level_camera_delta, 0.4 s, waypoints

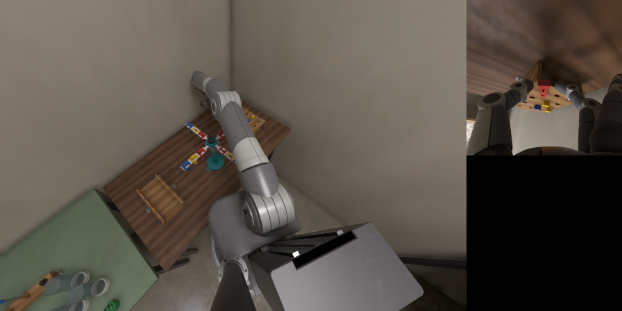R -58 784 781, 48 87 -8, 16 0 99, 42, tips 0 -33 176, 30 125 157, 0 32 178, -30 125 157. Base. Camera 869, 0 86 50, 100 0 0

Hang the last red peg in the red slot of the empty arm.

R500500500500500500477t500511500i500500500m500487499r500499501 B500500500
